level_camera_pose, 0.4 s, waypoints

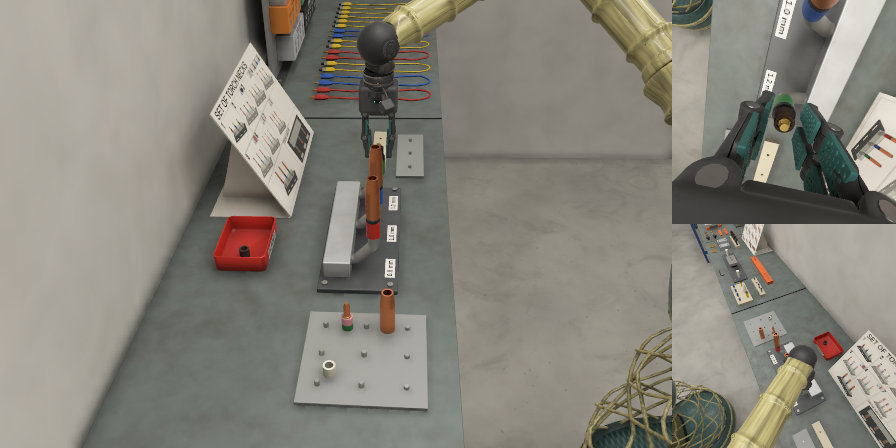R 61 715 1308, -1 100 0, -100 -1 10, 33. Base. Camera 879, -3 58 82, 100 5 0
R515679577499600500400499510033 B500500500

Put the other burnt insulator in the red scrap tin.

R515678577499600500400499510014
